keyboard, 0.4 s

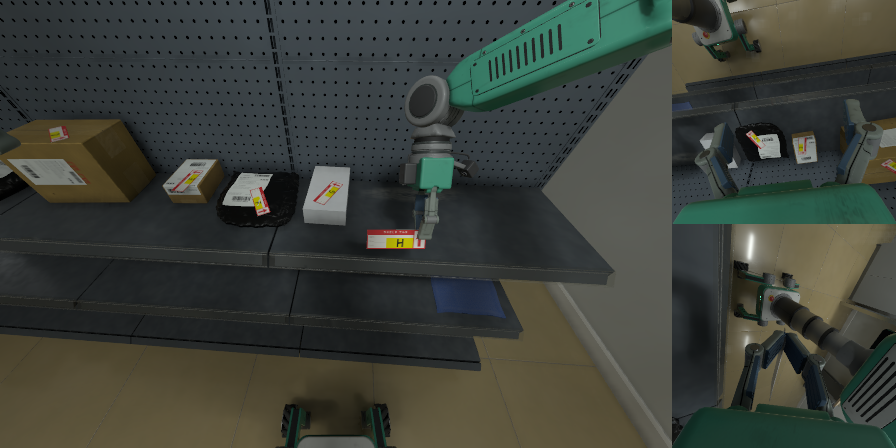R 161 316 288, 0 85 -53, 1 -53 -85, 1. L -431 124 237, 0 100 -1, -100 0 0, 116. Base. Head 0 45. Camera 458, 0 71 70, 100 0 0

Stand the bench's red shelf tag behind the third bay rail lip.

R> d1 x1 L> d1 B 14 -12 -3.7
